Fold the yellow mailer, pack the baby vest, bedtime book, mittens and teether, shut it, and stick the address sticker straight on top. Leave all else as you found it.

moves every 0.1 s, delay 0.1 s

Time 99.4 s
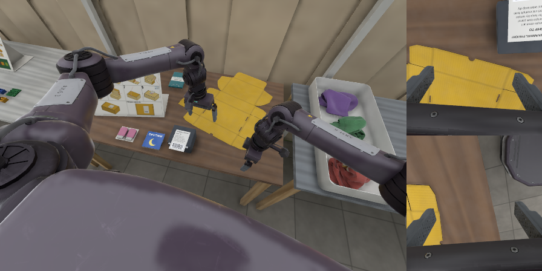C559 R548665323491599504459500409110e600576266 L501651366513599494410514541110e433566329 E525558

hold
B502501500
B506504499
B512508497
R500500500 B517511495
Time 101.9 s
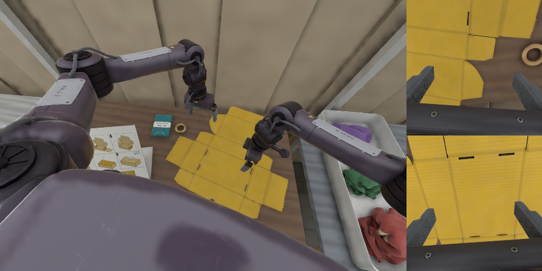C559 R548665323491599504459500409110e600576265 L501651366513599494410514541110e433565329 E525558

hold
hold
hold
hold
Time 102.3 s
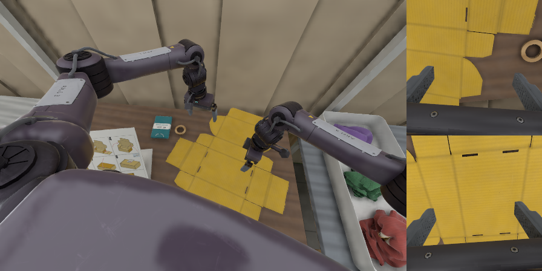C559 R548665323491599504459500409110e600576266 L501651366513599494410514541110e433566329 E525558

hold
E497500
E479501
E451503
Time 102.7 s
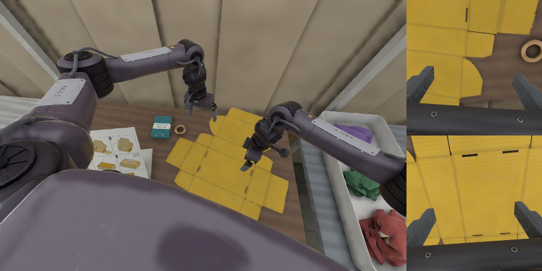C559 R547665324491599504460500408110e600576266 L500652366513599494409514540110e433566328 E524558

E425505
E415506
E427505
E455503
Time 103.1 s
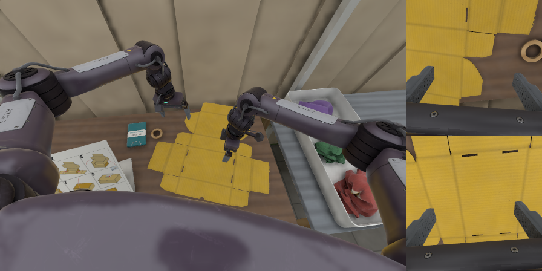C560 R518665333490599501490500401110e585576295 L459651359514599498402514511110e407565303 E506559

hold
hold
hold
hold
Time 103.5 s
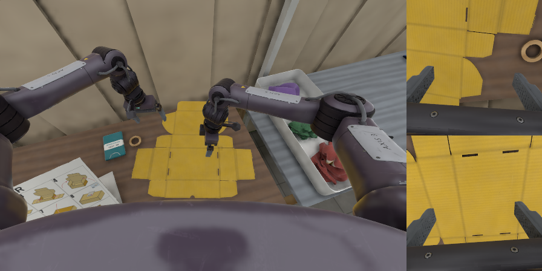C560 R506665334490599500501500400110e578576304 L445651354514599500401514500110e400565292 E500560

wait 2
R501500499 L501500498
R501506499e498507500 L501505498e503507502
R501514498e498515500 L501514499e503515503
R501520498e498520501 L501520499e504521503
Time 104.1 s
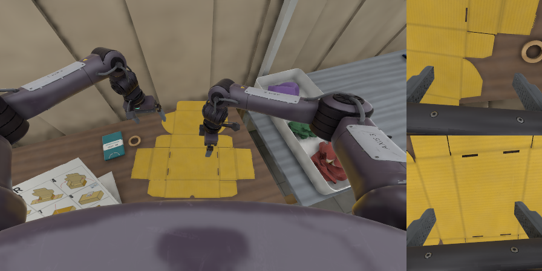C560 R506665334490599500501500400110e577576304 L445651354514599500401514500110e400565292 E500560

R501521500e498521501 L501520499e503522502
R501517500e499520501 L501517499e503520502
R501510498e499513501 L501510499e503513502
R501503498
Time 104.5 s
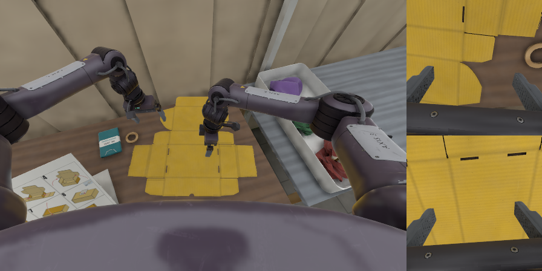C560 R506664334490599500501500400110e578575303 L446651354514599500401514500110e400565292 E500560

L501499498
hold
hold
hold
R501513499500500500470 L501504499500500500470
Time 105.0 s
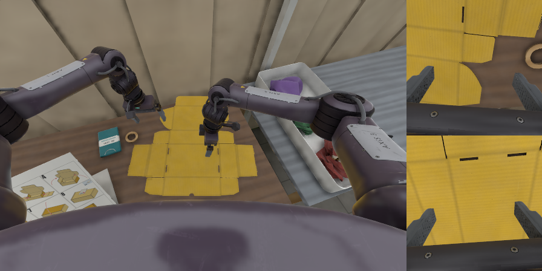C560 R506665334490599500501500400110e578576304 L445651354514599500401514500110e400565292 E500560

R501528499 L501510499
R501544499 L500516499
R500551499 L501520499
R501539498 L501523499
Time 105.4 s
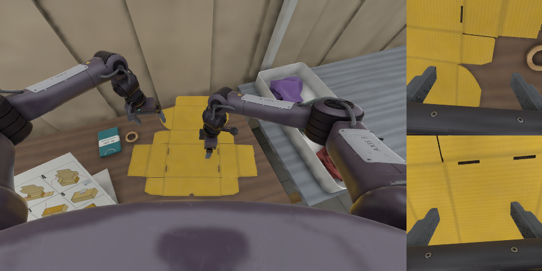C560 R506680335490600499501499400085e572583301 L445657354514599500401514500089e401568293 E500560

R501521499 L500523499
R501511498 L500522499
R501508496 L501522498
R501512493 L501522499
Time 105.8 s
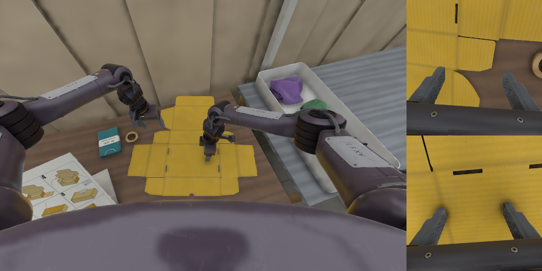C560 R506688335490599500501500400079e570586301 L445667354514599500401514500080e404573293 E500560

R501515491 L501522500
R501516491 L500518501
L501512500
L500505500
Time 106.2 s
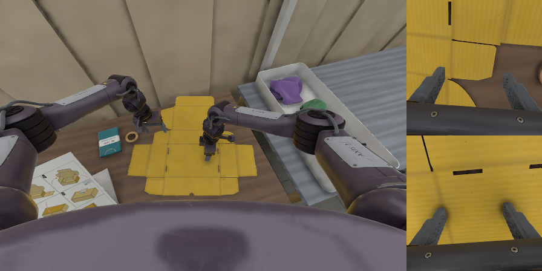C560 R506688335490600500501500400079e570586301 L445676355514599500401514500080e407576294 E500560

L500501500
hold
hold
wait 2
L500499501
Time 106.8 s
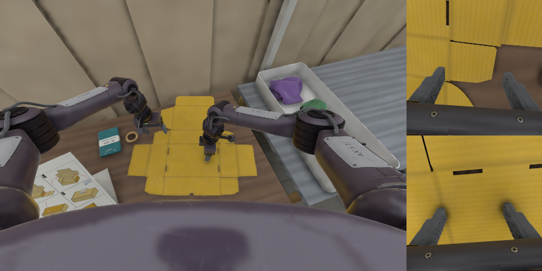C560 R506688336490600500501500400079e570586301 L445677355514599500401514500080e407577294 E500560

hold
hold
hold
L501514500500500502500
L501528500500500504500
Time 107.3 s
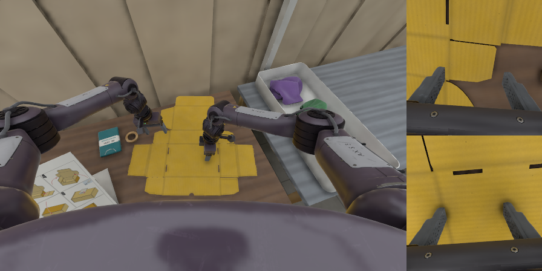C560 R506688336490600500501500400079e570586301 L445678355514599500401514499080e409578295 E500560

L502527499500500504500
R501516490 L503517500
L504510499500500501500
L506504499
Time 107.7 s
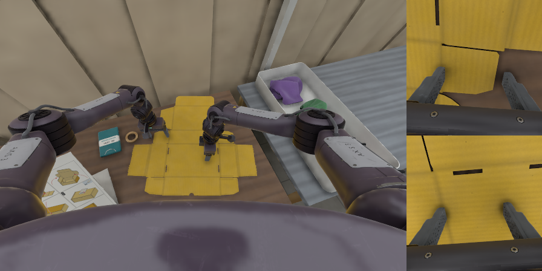C560 R506688335490600500501500400079e570586301 L446688355509600500400509499080e415582296 E500560

L510502499
L514501499
L513500499
L508497499e502497503
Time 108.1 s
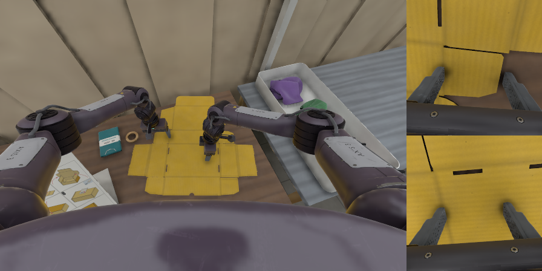C560 R506688336491600500501500400079e570586301 L449688356507600500400507499082e417582297 E500560

L507489499500501496500
L508480499500501494500
L512474499500500493500
L514472499500500491500
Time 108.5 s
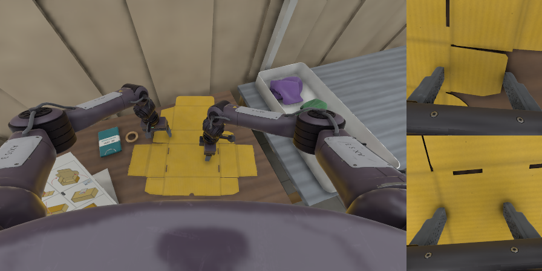C560 R506688335491600500501500400079e570586301 L450683355511599500401511500082e412578296 E500560

L503481499500501488500
L490493499500501484500
L483508500500500483500
L486518500500499484500
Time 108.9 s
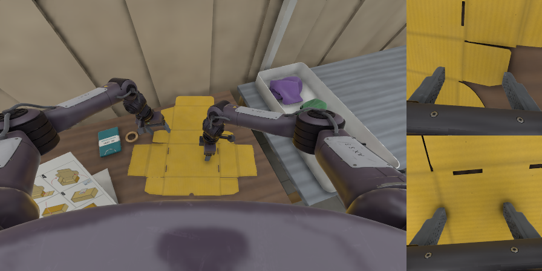C560 R506688335490600500501500400079e570586301 L447677355530595500405530500080e405578292 E500560

L497515500500500485500
L506506500500500486500
L512495501500500489500
L515488502500500493500
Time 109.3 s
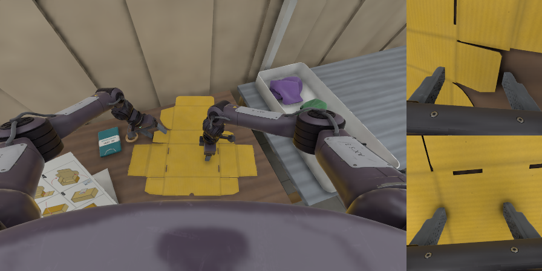C560 R506688335490600500501500400079e570586301 L447682355550586500414550500080e408582291 E500560

L518481500
L523477497500500500500
L525479494500500504500
L527483494500500506500e497493502
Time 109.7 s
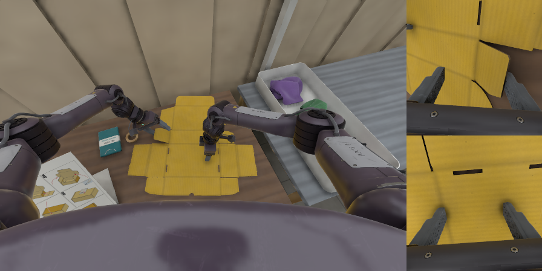C560 R506688335491600500501500400079e570586301 L455674355552585500415552500081e404581290 E500560

L529488496500500507500
L530493498500500508500
L531501500500500507500
L530507502500500506500
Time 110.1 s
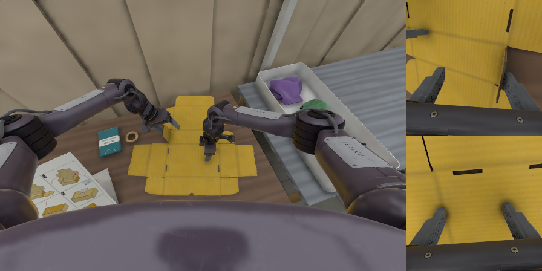C560 R506688335490600500501500400079e570586301 L467670354542591500409542500080e408580293 E500560

L526513503500500505500
L522517504500500504500
L517520503500500504500
L512520502501500504500
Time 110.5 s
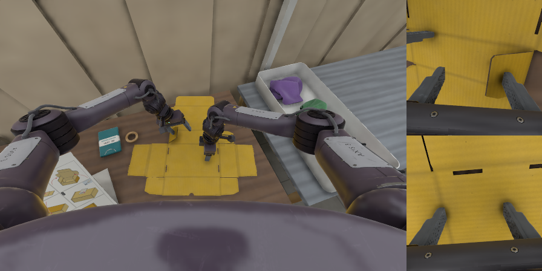C560 R506688335490600500501500400079e570586301 L478676356536593500407536500080e419583298 E500560

L507517501501500504500
L504514501
L502510500500500501500
L501505500
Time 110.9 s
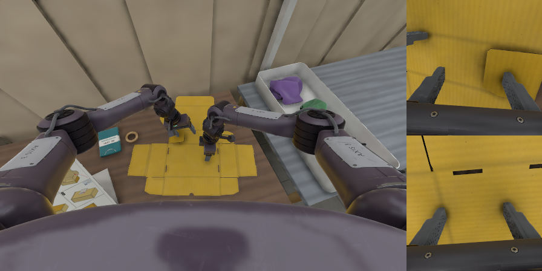C560 R506688335490600500501500400079e570586301 L481683357531595500405531500080e425585299 E500560

L501500500
L498495498500501500500
L485488491501504503500
L472484485502506506500e470488495
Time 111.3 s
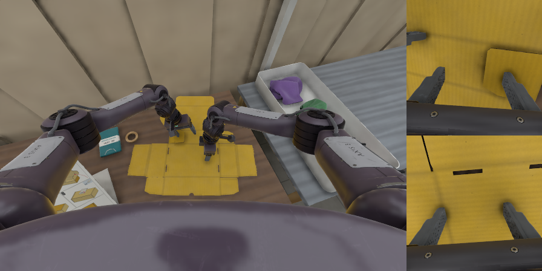C560 R506688335490600500501500400079e570586301 L480682356529596500404529501080e422583298 E500560

L478489489502505504500
hold
L501500499499500500500
hold
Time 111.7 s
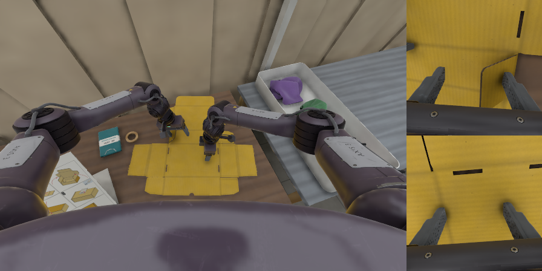C560 R506688336490600500501500400079e570586301 L473678352524597500403524507080e417581298 E500560

L501500499
hold
hold
hold
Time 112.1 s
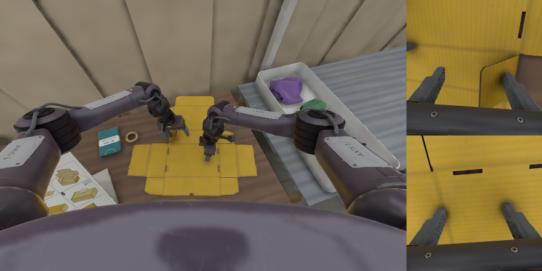C560 R506688335490600500501500400079e570586301 L473678352524597500403524507080e416581297 E500560

L500501499
hold
hold
hold
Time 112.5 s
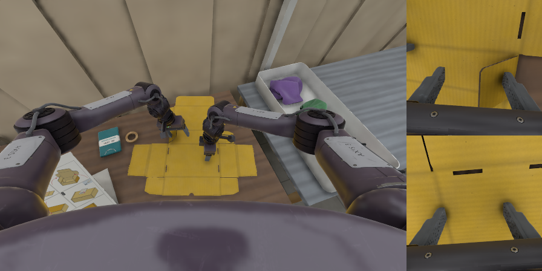C560 R506688335490600500501500400079e570586301 L473679352524597500403524507080e416581297 E500560

L499498485502509502500
L499496470505518503500
L499495461506522503500
L498495456506525504500
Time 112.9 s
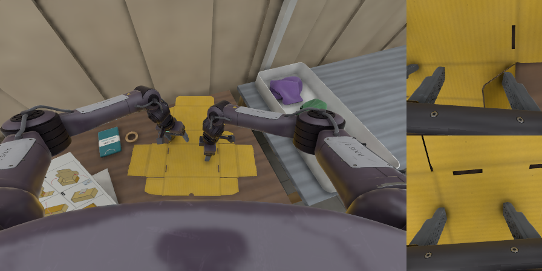C560 R506688335490600500501500400079e570586301 L472677341521598501407520530080e409580294 E500560

L499495455507527505500e481492491
L499495455507527505500e484492492
L499495456506526504500e486493492
L499495456506526504500
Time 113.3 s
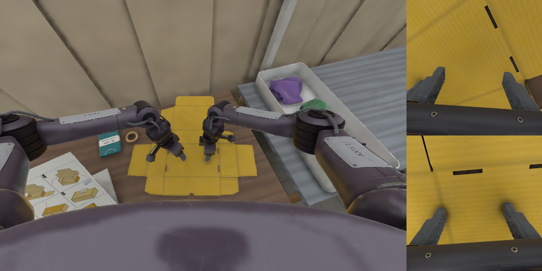C560 R506688336490600500501500400079e570586301 L472675321515599504426508567080e400576289 E500560

L500495457506526505500
L504496458506526505500
L517499462506526505500
L531504467505526506500
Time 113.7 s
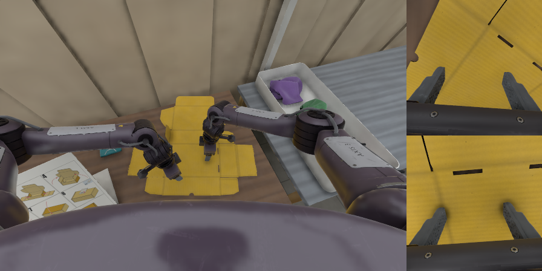C560 R506688336490600500501500400079e570586302 L475673303510599509458496591080e399577288 E500560

L542507472504525507500e547517526
L547508476504523507500e557517526
L540507481504519505500e551514518
L528505486503514504500
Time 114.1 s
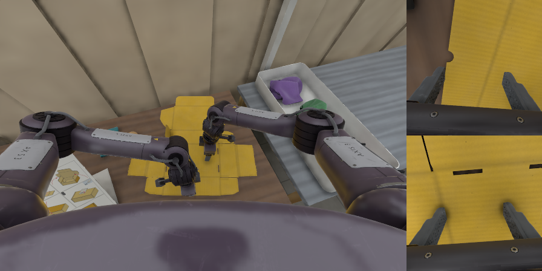C560 R505688336490600500501500400079e569586301 L493677292504599513493487599080e420584298 E500560

L513503493501507502500
hold
L499500500
hold
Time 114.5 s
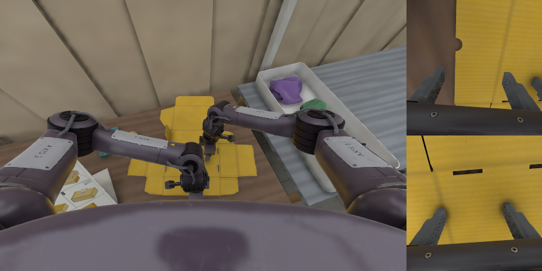C560 R506688336490600500501500400079e570586301 L497677290503599514500486599080e426585299 E500560

hold
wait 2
L500500501
hold
hold
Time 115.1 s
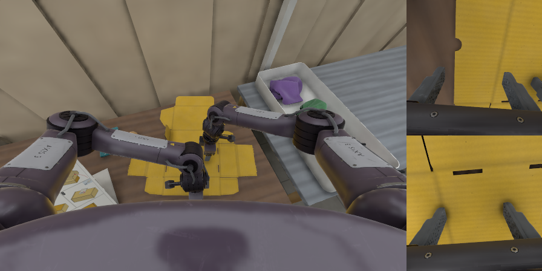C560 R506688336490600500501500400079e570586301 L497677291504599514499486599080e426585299 E500560

hold
L501514500499500502500
L501527501498500504500
L501526501498500503500
L500518502498500501500
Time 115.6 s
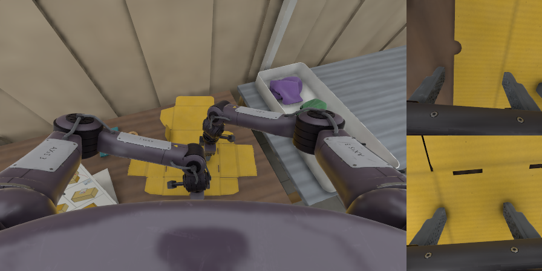C560 R506688336490600500501500400079e570586301 L497685291500599512500488599080e429589298 E500560

L500510503
L499504505
L499503511
L499503516
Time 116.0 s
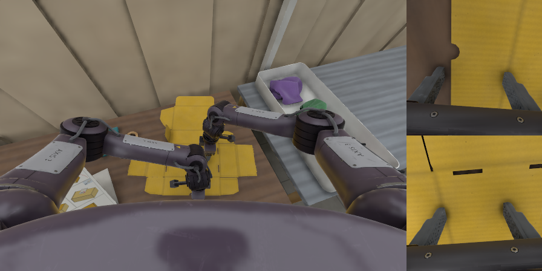C560 R506688336490600500501501400079e570586302 L498688292500600509500491600082e430589298 E500560

L499501515
L499498511
L499490510504499500500
L499480512506499500507e497489506
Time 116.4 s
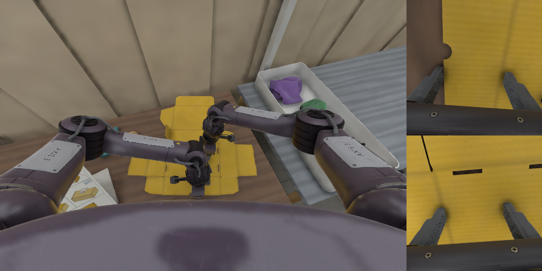C560 R506688336490600500501500400079e569586302 L497688295500600508500492600084e429588299 E500560

L500474516507500500500e497486508
L499472517509500500500e497487507
L497480507512499500500e499493504
L493492493514499500500
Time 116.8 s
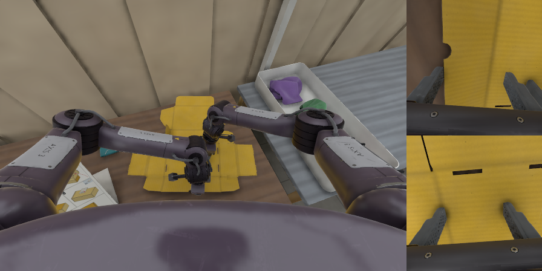C560 R506688336490599500501500400079e569586302 L497677298500599516500484599082e428584301 E500560

L483509481514500500500
L474520482514500499500
L472519491512500500500
R501516491 L475512500509500500500
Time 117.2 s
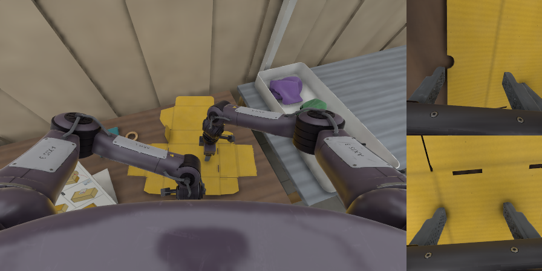C560 R506688336490600500501500400079e570586302 L489682291500593536500464593080e424586298 E500560

L484504506507500500500
L492498510505500500500
L497494510
L500488509501501500500
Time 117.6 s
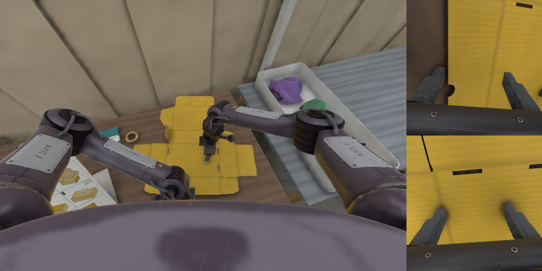C560 R506688336490600500501500400079e569586302 L483683294500589545500455589081e421582299 E500560

L501480513e493493501
L500475518e491492500
L500474527e490489500
L500476534e491484503
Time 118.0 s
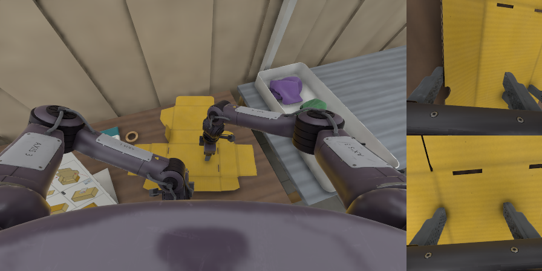C560 R506688336490600500501500400079e569586302 L483674299500590544501456590082e417579299 E500560

L498482535501499498500e489478504
L495490533500499497500
L492497534499500498500
L489504534499500500500
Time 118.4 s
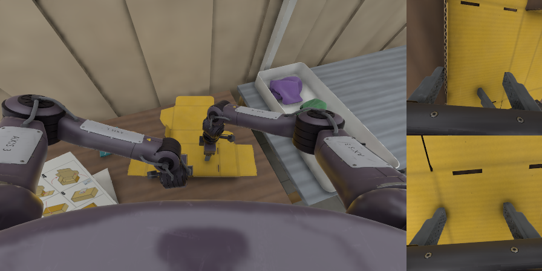C560 R506688336490600500501500400079e569586302 L481668312502590543499457590081e411570300 E500560

L489509529
L491511524
L495512518
L497511513e503500502
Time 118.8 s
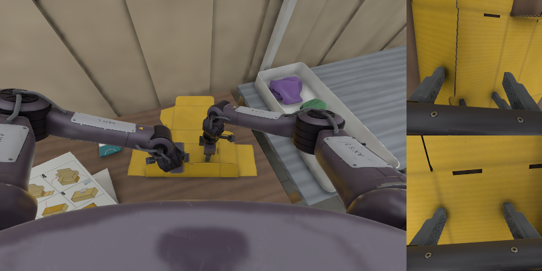C560 R506688336490600500501500400079e570586302 L478672323502591542498458591081e410569299 E500560

L499508507e505499503
hold
L498498497500500500500
L498492488499501499500
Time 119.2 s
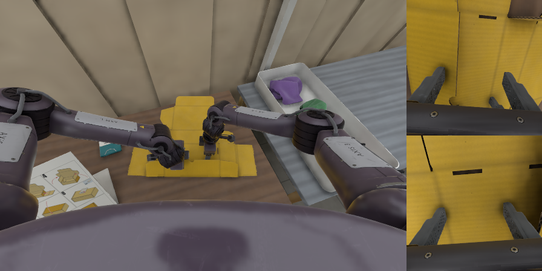C560 R506688336490600500501500400079e569586302 L477674325502591542498458591080e410568300 E500560

L496490477497501499500
L492491468496500498500
L481497465495500498500
L470505467494501498500
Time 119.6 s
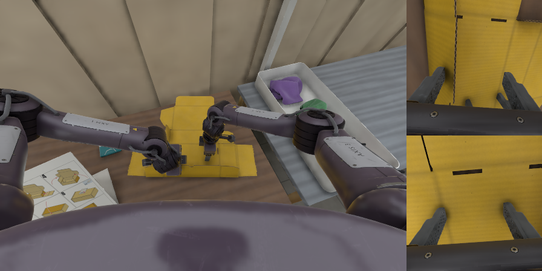C560 R506688336490600500501500400079e570586301 L474670314505593537498463593080e402567295 E500560

L460509474493501496500e455493460
L453510482493500495500e450495446
L449508490493501496500e458490447
L453505497494501496500e470487455
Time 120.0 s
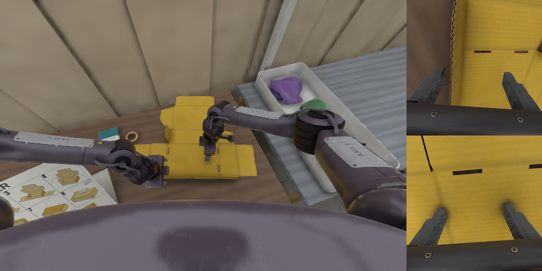C560 R506688336490600500501500400079e570586302 L456674304510596527497473596080e383563274 E500560

L472502500496500497500e484492473
hold
L501500500
hold
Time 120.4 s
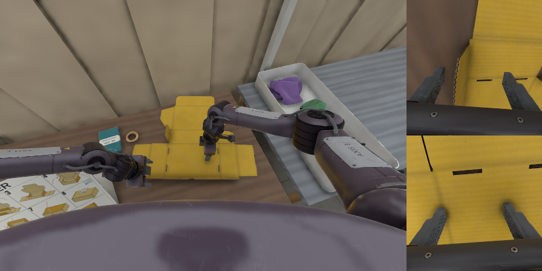C560 R506688336491600500501500400079e570586302 L446675304514596522496478597080e379561267 E500560

hold
hold
L496504513499501500500
L493508527498501500500
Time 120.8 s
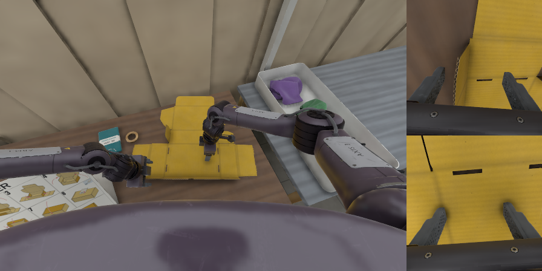C560 R506688336490600500501500400079e570586302 L445675304514597522497478598080e379561268 E500560

L497503533
L503495533
L511492530
L519493528e516499526
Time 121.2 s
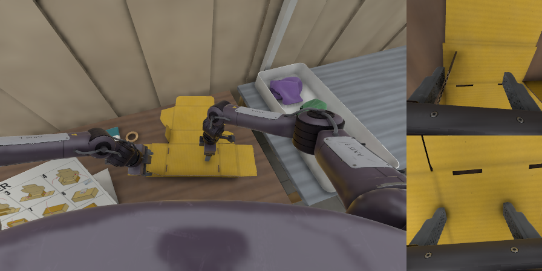C560 R506688336491600500501500400079e570586302 L445676318514597520497480598081e384562276 E500560

L527494521
L532494514
L534496502
L533498492
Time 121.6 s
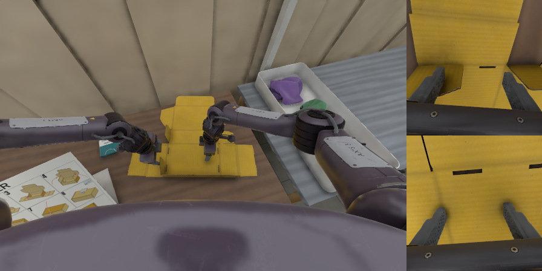C560 R506688335490600500501500400079e570586301 L457673326514597521497480598080e392563286 E500560

L530501483
L526502478501500500500
L519504475504499500500
L513505476507499500500e502508499
